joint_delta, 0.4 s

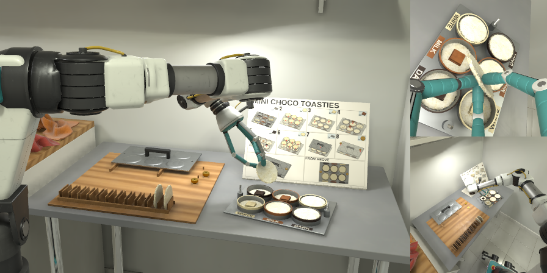R joints 87 67 -105 95 66 -108 -125, 453 -628 892, -36 -57 -74, -88 46 8, 3, tips 0 -7 199, 10 5 199, -5 2 199. Torso joints 347. Base. Camera -831 -408 1421, 95 -4 -32, -3 -100 1

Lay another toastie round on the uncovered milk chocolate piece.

R454417385367401532243497t500504499i493496498m506498498 T501 B500500500
